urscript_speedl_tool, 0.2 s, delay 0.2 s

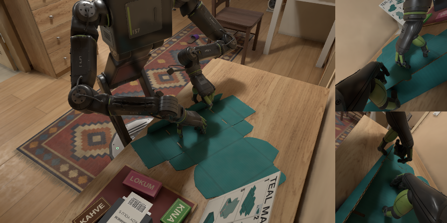R 65 735 700, -2 100 3, 87 0 49, 67, tips 14 11 124, 20 85 125, 3 99 124, -12 90 122, -28 92 108. L 127 697 805, 7 99 -12, -55 14 82, 28, tips 18 -17 106, 16 -77 108, 6 -44 74, -10 -40 66, -21 -39 59. Base. Camera 752, -2 67 75, 100 3 0

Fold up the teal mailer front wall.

speedl(in_tool([0.000, 0.000, 0.000, 0.00, 0.00, 0.00]), a=5) # right
rq_move(70) # right
set_thumb([0.000, -0.007, 0.000]) # right
set_index([0.000, 0.006, 0.002]) # right
set_middle([0.000, 0.000, 0.000]) # right
set_ring([0.000, 0.000, 0.000]) # right
set_little([0.000, 0.000, 0.000]) # right
speedl(in_tool([0.001, -0.009, 0.054, 0.00, 0.00, 0.00]), a=5) # left
rq_move(177) # left
set_thumb([0.000, 0.000, 0.000]) # left
set_index([0.000, 0.000, 0.000]) # left
set_middle([0.000, 0.000, 0.000]) # left
set_ring([0.000, 0.000, 0.000]) # left
set_little([0.000, 0.000, 0.000]) # left
set_base([0.000, 0.000, 0.00])
